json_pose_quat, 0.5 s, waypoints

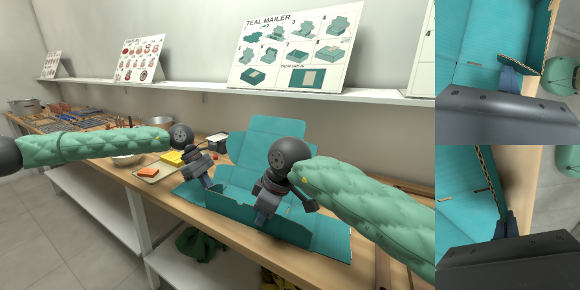R 767 -81 840, 1 25 -97, -100 3 -1, 3. L 818 99 838, -3 -54 -84, -100 3 2, 0. Base. Camera 364 -185 1229, 80 46 -39, 48 -88 -3
{"right": {"position": [0.767, -0.081, 0.840], "rotation": [0.093, -0.691, 0.712, 0.086], "gripper": 0.003}, "left": {"position": [0.818, 0.099, 0.838], "rotation": [0.209, 0.668, -0.688, 0.191], "gripper": 0.000}, "base": [0.000, 0.000, 0.000]}

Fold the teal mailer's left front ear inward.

{"right": {"position": [0.767, -0.081, 0.839], "rotation": [0.092, -0.693, 0.709, 0.091], "gripper": 0.000}, "left": {"position": [0.790, 0.060, 0.838], "rotation": [0.240, 0.659, -0.695, 0.159]}}
